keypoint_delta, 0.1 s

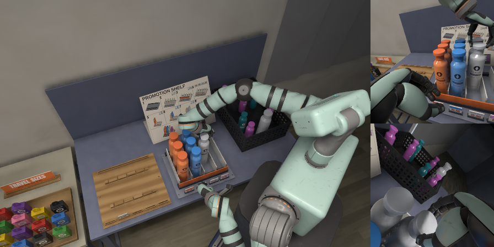R 86 1114 788, 0 100 0, 94 0 33, 38, tips 12 14 104, 20 65 105, 5 64 105. L 90 1123 520, 28 82 51, 88 -1 -47, 13, tips 13 -27 104, 20 -52 106, 6 -52 105. Base. Camera 1348, -1 79 62, 100 1 0

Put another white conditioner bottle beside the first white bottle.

R500502500513499505487499496t501503500i499499499m500499500 L500500500496500502504500498t500500500i500500500m500500500 B500500500
